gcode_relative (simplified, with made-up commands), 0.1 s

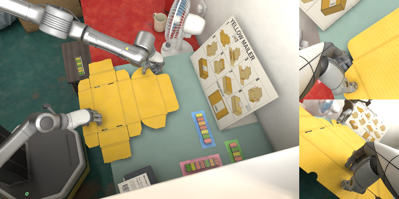R 412 -88 794, 27 2 -96, 96 8 27, 34, tips 15 26 134, 25 76 136, 6 75 135, -11 76 131. L 734 83 809, -35 4 -94, -94 -7 34, 41, tips 14 -22 134, 25 -80 135, 7 -80 135, -11 -80 131. Base. Camera 499 -553 1823, 17 43 -89, 96 -29 4

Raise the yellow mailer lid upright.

T1 G91 G1 X-0.1 Y0.2 Z1.2 A0.0 B0.0 C0.0 S33.3
T2 G91 G1 X-4.3 Y0.6 Z-0.5 A0.0 B0.0 C0.0 S41.9
